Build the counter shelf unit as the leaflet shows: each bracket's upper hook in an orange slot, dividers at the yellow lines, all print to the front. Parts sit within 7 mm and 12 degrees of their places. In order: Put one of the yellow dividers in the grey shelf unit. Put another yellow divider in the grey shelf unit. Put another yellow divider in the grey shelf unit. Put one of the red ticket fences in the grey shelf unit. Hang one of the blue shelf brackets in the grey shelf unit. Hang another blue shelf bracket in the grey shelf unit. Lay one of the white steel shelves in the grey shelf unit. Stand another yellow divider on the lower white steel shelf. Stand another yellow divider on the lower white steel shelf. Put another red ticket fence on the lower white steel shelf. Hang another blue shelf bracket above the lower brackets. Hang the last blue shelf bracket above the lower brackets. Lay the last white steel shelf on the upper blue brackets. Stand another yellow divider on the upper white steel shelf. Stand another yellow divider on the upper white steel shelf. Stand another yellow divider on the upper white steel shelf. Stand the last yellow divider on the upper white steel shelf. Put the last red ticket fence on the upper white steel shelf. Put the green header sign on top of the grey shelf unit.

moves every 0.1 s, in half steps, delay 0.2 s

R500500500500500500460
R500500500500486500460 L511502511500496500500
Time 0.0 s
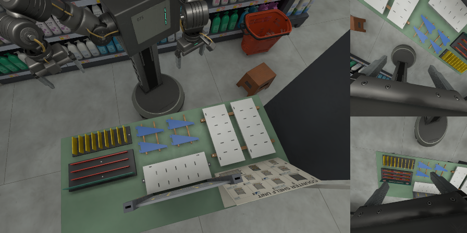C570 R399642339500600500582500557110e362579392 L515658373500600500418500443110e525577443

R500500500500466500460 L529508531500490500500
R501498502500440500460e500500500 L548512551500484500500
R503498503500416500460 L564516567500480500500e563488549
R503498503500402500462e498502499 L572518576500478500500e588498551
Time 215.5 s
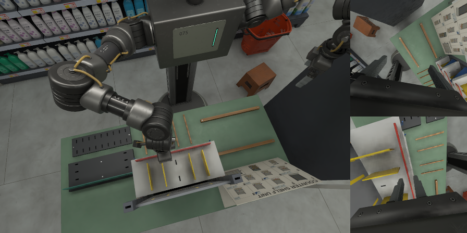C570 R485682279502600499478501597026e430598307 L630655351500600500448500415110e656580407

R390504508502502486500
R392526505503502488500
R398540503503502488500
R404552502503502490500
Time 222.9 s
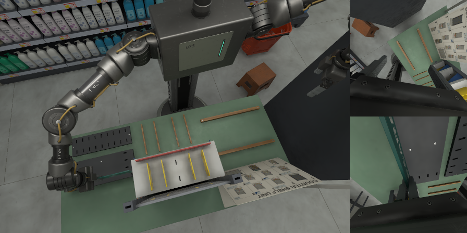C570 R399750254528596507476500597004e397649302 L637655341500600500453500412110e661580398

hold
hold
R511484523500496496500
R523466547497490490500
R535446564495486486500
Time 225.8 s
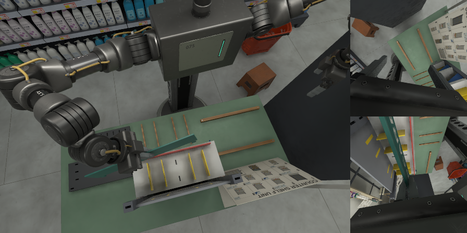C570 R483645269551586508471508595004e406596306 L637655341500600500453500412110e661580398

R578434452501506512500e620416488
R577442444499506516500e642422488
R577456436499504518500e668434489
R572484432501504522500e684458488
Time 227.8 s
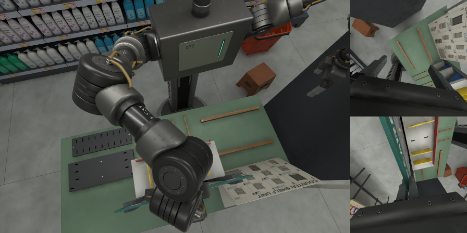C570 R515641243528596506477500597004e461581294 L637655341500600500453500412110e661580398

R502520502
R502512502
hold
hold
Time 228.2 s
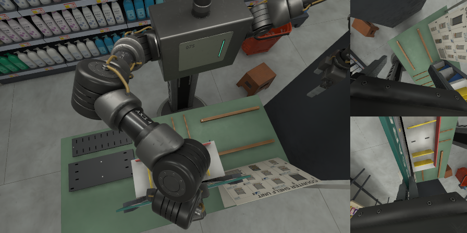C570 R515645243528596506477501597004e459583293 L637655341500600500452500412110e661580398

hold
R504504502500500500521
hold
hold
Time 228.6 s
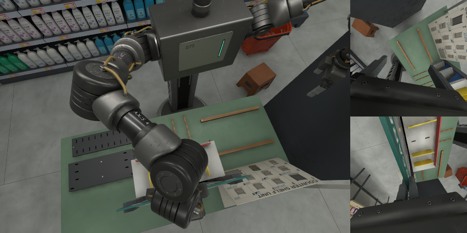C570 R515645243528596506477501597004e459583293 L637655341500600500453500412110e661580398

hold
hold
hold
R496494500
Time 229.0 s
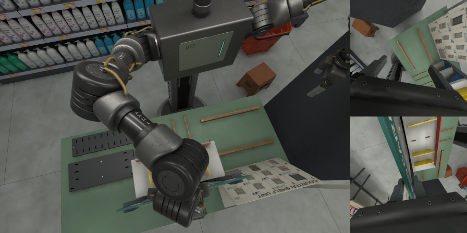C570 R516646243528596506477501597025e459583293 L637655341500600500453500412110e661580398

R496472500
R498448500
R498428506502500498500
R491422517502500494500
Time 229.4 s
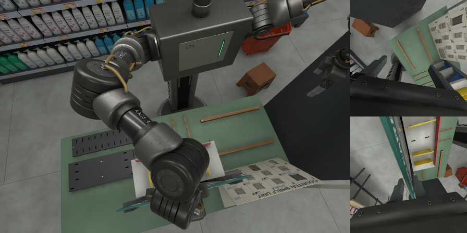C570 R515640243529596506477501597025e461580295 L637655341500600500453500412110e661580398

R472440538503500486500e435468528
R449468557505500480500e367490521
R436498568505500480500e342518513
R433518566505498484500e354538510
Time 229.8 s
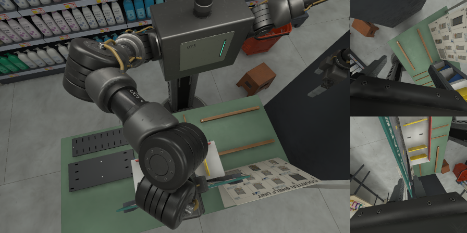C570 R511628250536593508477501597025e450575300 L638655341499600500453500412110e661580398

R451518553503498490500e392532512
R472510540
R491502523
hold
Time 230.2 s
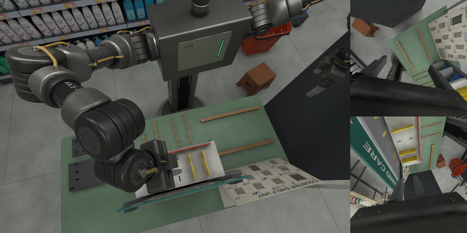C570 R500631261544589510476501597025e427580303 L636655341500600500452500412110e661580398

R500500502
hold
hold
hold
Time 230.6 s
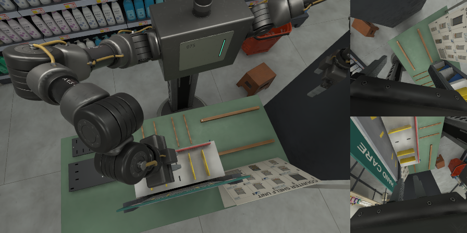C570 R500631262544589510476500597025e426580303 L637655341500600500453500412110e661580398

R500500502
hold
hold
hold
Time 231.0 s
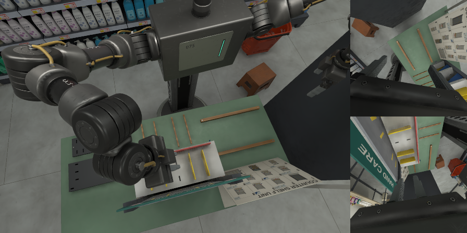C570 R500631262544589510476500597025e426581303 L637655341500600500453500412110e661580398

hold
hold
R500500500
hold
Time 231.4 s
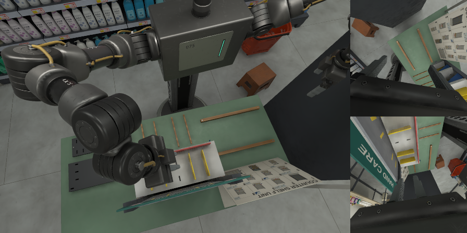C570 R499631262544589510476500597025e426581303 L637655341500600500453500412110e661580398

hold
hold
hold
hold
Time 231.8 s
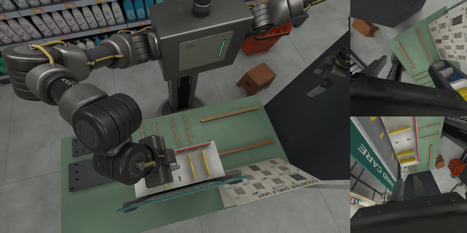C570 R499631262544589510476500597025e426581303 L637655341500600500453500412110e661580398

hold
hold
hold
hold
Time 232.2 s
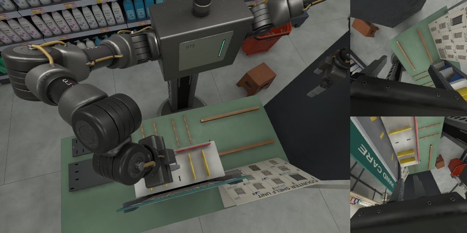C570 R499631262544589510476500597025e426581303 L637655341500600500453500412110e661580398

hold
hold
hold
hold
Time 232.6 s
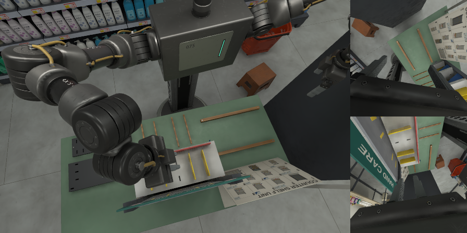C570 R499631262544589510476500597025e426581303 L637655341500600500453500412110e661580398

done
